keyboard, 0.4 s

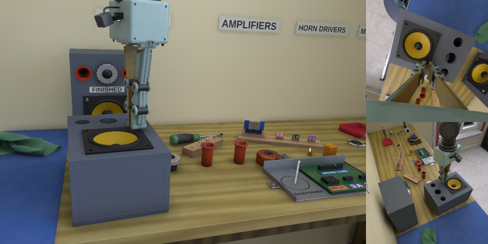R -90 210 660, 0 100 0, -52 0 85, 8. Camera 369, 2 31 95, 100 -5 0

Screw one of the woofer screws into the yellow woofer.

> e36
